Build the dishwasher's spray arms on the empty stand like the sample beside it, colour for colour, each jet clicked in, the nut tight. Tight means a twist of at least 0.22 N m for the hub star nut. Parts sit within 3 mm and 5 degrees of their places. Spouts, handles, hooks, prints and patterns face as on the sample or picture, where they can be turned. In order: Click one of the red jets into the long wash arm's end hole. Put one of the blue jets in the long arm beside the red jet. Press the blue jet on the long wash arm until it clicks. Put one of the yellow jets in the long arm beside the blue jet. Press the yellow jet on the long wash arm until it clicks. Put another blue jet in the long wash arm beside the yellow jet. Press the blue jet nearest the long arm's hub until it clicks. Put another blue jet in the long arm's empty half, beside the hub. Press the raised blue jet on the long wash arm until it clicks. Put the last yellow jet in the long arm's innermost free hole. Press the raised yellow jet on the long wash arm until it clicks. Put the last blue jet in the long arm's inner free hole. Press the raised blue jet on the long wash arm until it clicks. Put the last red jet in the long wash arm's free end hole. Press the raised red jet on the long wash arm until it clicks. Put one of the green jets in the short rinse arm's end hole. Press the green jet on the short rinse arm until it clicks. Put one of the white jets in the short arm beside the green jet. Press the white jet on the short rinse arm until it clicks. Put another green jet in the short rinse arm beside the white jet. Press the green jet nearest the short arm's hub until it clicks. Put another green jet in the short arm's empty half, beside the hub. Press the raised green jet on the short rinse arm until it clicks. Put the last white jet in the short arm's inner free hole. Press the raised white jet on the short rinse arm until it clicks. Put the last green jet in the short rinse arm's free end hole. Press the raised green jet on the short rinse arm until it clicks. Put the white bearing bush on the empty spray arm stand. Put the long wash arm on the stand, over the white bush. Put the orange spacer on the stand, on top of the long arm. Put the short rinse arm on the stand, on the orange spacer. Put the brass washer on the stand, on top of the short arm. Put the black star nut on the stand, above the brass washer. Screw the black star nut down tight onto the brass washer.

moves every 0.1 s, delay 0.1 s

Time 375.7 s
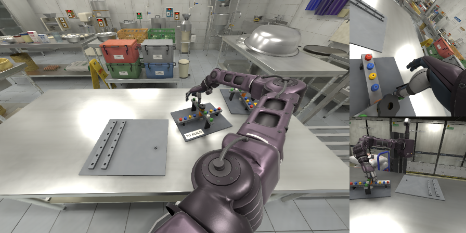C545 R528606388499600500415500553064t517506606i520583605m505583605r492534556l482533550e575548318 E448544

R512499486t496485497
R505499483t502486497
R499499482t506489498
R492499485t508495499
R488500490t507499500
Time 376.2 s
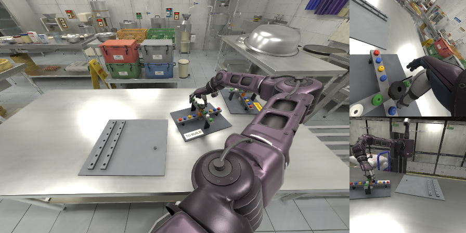C545 R532606382500600500415500552080t505490602i520583605m505583605r492534556l482533550e578545313 E448544

R485500496t506502501
R484500501t505504502
R486500506t502506502
R488500511t500509502
R493500514t498511503
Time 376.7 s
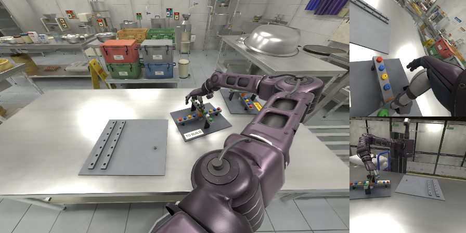C544 R526606381500600500415500553081t517486602i520583605m505583605r492534556l482533550e577545314 E448544

R499500516t494510502
R507500514t490508502
R512500511
R516500505t487499499
R517500499t490494498
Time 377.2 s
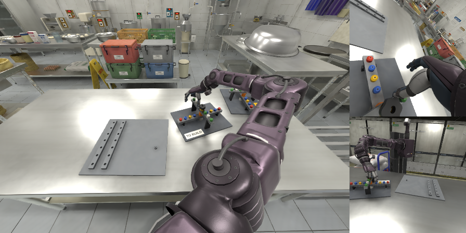C545 R527606387500600500415500553066t517504606i520583605m505583605r492534556l482533550e575547318 E448544

R515500492t493489498
R512500487t498487498
R507499483t503488498
R503499481t507489499
R500500486t509493499
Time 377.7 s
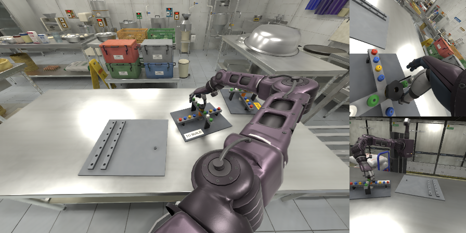C545 R533606384500600500415500552073t502497603i520583605m505583605r492534556l482533550e578545314 E448544

Rt508497500
Rt504503501
Rt502504501
R498499499t500505501
R492498497
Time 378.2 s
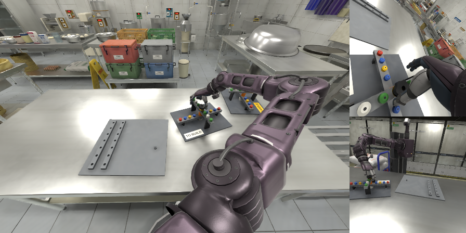C545 R533606381500600500415500552078t513493604i520583605m505583605r492534556l482533550e579544312 E448544

R486498495
R482498497
R481499501t502506502
R484499507t500507502
R488499512t498509502
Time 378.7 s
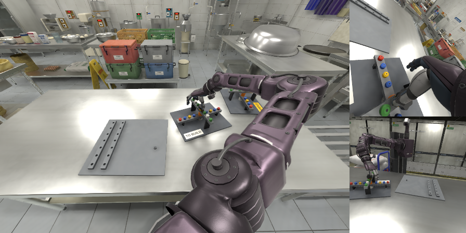C544 R527606380500600500415500553080t515490603i520583605m505583605r492534556l482533550e578544313 E448544

R494500515t496509502
R500500516t493507501
R507500514t490504500
R512500511t488500499
R514500504t492496499
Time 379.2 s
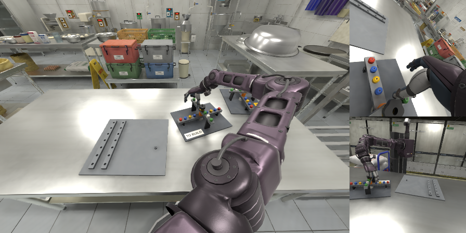C545 R526606386500600500415500553067t515503606i520583605m505583605r492534556l482533550e575547318 E448544

R515499498t495492499
R513499492t499490499
R510499488t503491499
R504500485t506493499
R498500483t509494499
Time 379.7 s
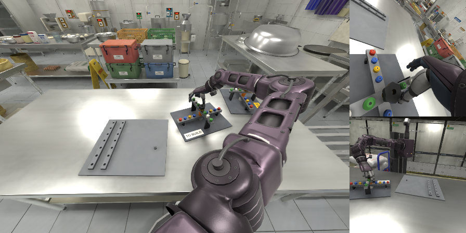C545 R532606385500600500415500552072t504498604i520583605m505583605r492534556l482533550e577546315 E448544

R492500485t511496500
R487499489t511500501
R484499495t509503501
R483500500t506506501
R485500506t502506501
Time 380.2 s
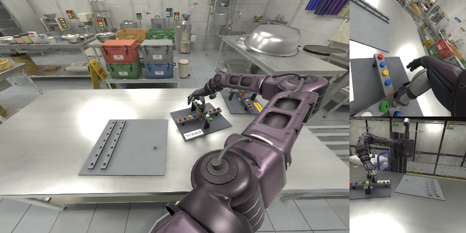C544 R529606380500600500415500552081t515489603i520583605m505583605r492534556l482533550e578543313 E448544

R489500511t499506501
R495500514t497504501
R500500514t495504501
R506500513t491503501
R512500511t490500501
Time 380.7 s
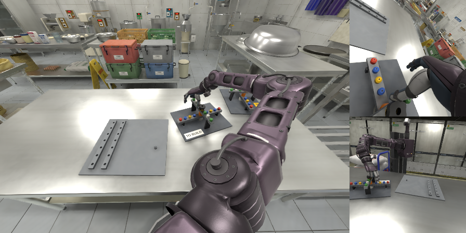C544 R525606385500600500415500553073t523497604i520583605m505583605r492534556l482533550e575546318 E448544

R516500505t487496500
R517500498t488492499
R516500491t490488497
R512499486t495485496
R505499483t502486497
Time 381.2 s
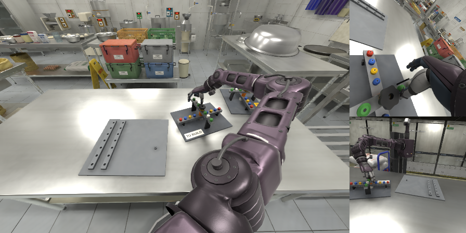C545 R531606387500600500415500553066t505504606i520583605m505583605r492534556l482533550e576546316 E448544

R499499483t506488498
R493499486t508494499
R488500489t508498500
R485500495t506502501
R484500501t505504502
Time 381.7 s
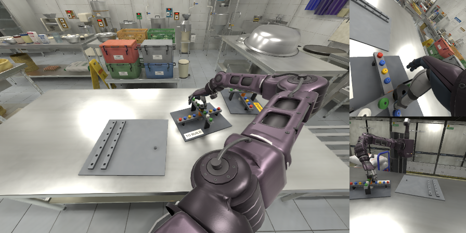C545 R530606380500600500415500552081t510488602i520583605m505583605r492534556l482533550e579543312 E448544

R486500507t502506502
R489499511t500507502
R494500514t497509503
R499500515t494510502
R506500515t491510502
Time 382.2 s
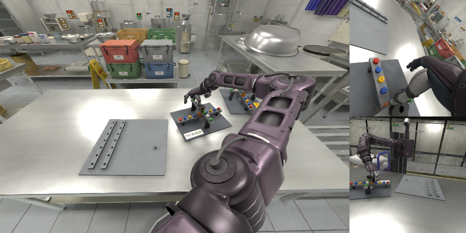C544 R525606384500600500415500553081t523489603i520583605m505583605r492534556l482533550e576545317 E448544

R512501512
R516501506t486501500
R517501499t484496499
R516500492t487491498
R512499487t492487497
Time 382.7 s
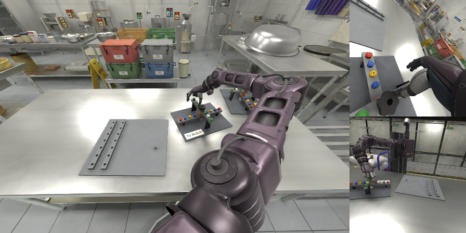C545 R529606388500600500415500553062t512508606i520583605m505583605r492534556l482533550e575546317 E448544

R505499483t499487498
R499499483t504490499
R493499486t508494500
R488500490t510498501
R485500495t510502501
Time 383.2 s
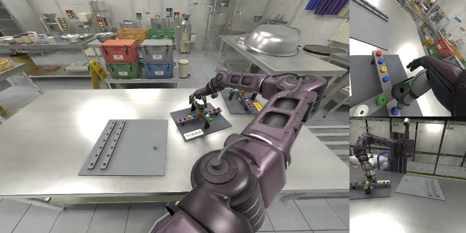C545 R531606381500600500415500552080t504490602i520583605m505583605r492534556l482533550e578543313 E448544

R483500500t509506502
R485500507t506508502
R488500512t502509502
R494500515t498508502
R500500515t495507501
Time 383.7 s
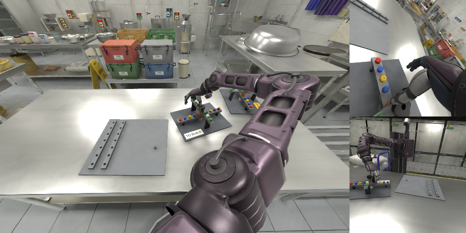C544 R525606382500600500415500553078t519492603i520583605m505583605r492534556l482533550e576544316 E448544

R507499513t491505501
R512500511
R516501505t488497500
R517500499t489493499
R516499492t492489498
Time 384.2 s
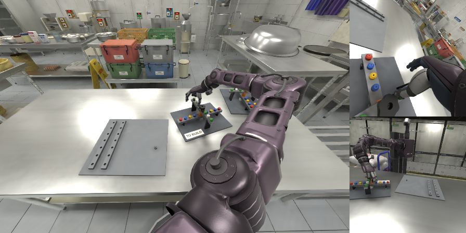C545 R528606388499600500415500553064t515507606i520583605m505583605r492534556l482533550e574546318 E448544

R512499486t497486497
R507500482t502487498
R503499482t506489499
R500499487t509493500
Rt507498500
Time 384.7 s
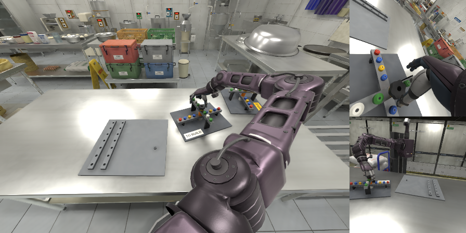C545 R533606382500600500415500552078t506492603i520583605m505583605r492534556l482533550e578543313 E448544

Rt504504501
Rt502506501
R500499499t500509501i500494500m500494500
R502495497500501500500t500514501i500488500m500488500
R504491496501503500500t500501500i500488500m500488500
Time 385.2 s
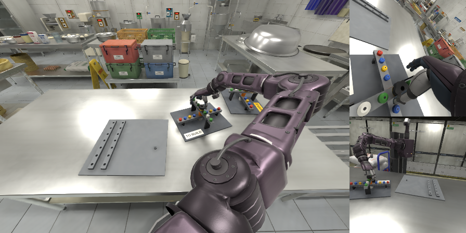C545 R533606381500600500415500552074t513495604i520581605m505582605r492534556l482533550e579542312 E448544

R504492497501504500500t500498500i500489500m500488500
R503497497500504500500t500505500i499500500m500499500r500500499
R502500497500504500500t500513501i500499500m500499500r500500498l500500499
R502500498500504500500t500505500i500497500m500497500r500501500l500500501
R502499497500504500500t500510500r500500501
